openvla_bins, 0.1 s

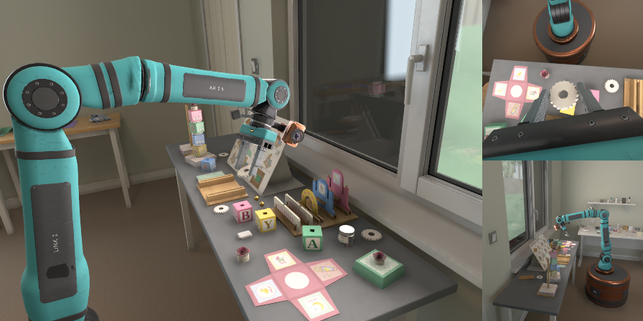R 13 22 897, -32 95 3, -61 -23 76, 55. Base. Camera 553, -7 -93 -35

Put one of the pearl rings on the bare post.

118 120 137 126 104 120 102 128 128 128
